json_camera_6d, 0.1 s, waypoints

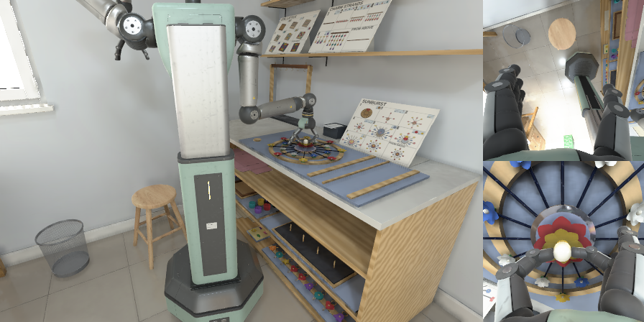R 357 -101 1410, 1 93 37, -98 -6 19, 21, tips 0 -21 129, 23 87 141, 0 17 130, -23 87 141. L -578 -551 1337, 2 92 38, 98 -9 17, 126, tips 0 76 145, 23 -74 147, 0 -74 147, -23 -74 147. Base. Camera 1308, -2 -92 -38
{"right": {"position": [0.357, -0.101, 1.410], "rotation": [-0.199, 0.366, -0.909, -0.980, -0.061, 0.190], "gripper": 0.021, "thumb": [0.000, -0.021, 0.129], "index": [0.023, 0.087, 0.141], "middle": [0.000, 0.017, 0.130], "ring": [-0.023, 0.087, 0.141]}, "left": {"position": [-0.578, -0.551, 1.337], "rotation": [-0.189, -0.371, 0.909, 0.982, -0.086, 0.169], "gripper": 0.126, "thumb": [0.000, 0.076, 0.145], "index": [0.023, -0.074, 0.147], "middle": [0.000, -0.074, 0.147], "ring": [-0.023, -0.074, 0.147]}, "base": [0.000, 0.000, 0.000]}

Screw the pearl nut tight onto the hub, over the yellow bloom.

{"right": {"position": [0.357, -0.099, 1.411], "rotation": [-0.406, 0.343, -0.847, -0.914, -0.140, 0.381], "gripper": 0.006, "thumb": [0.000, -0.015, 0.127], "index": [0.023, 0.080, 0.144], "middle": [0.000, 0.008, 0.127], "ring": [-0.023, 0.080, 0.144]}, "left": {"position": [-0.578, -0.551, 1.337], "rotation": [-0.189, -0.372, 0.909, 0.982, -0.086, 0.169], "gripper": 0.126, "thumb": [0.000, 0.076, 0.145], "index": [0.023, -0.074, 0.147], "middle": [0.000, -0.074, 0.147], "ring": [-0.023, -0.074, 0.147]}, "base": [0.000, 0.000, 0.001]}
